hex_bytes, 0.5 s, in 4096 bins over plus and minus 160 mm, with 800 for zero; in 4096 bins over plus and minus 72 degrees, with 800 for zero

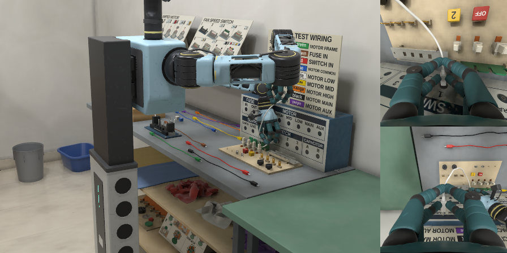R 324 359 1625, 0 100 0, -52 0 86, 0, tips 18 -2 131, 19 7 133, -19 11 130, -19 -11 129. L 338 575 1813, 15 96 -23, -48 28 83, 0, tips 19 3 131, 19 -7 132, -19 -11 130, -19 10 130. Base. Camera 1437, 0 27 96, 100 -1 0

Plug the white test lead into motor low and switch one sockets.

7F97FF803800800800FFF8008008008008008008008008008008008007EC806808800800800FFE800800800800800800800800800800800800800800800
